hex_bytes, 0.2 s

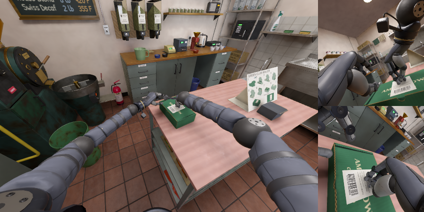R 139 504 607, 2 98 18, 13 -18 97, 0, tips 16 49 118, 26 53 126, 5 40 120, -10 42 60, -22 40 54. L 27 441 602, 78 47 42, -34 87 -34, 19, tips 15 -23 124, 15 -70 125, 6 -44 74, -10 -40 66, -22 -39 60. Base. Camera 593, 0 64 77, 100 0 0

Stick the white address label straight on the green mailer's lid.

83D7DE7DF800800800FF98008008008008008008008008008008008008008008006AF73277E800800800CE0800800800800800800800800800800800800800800800800800800
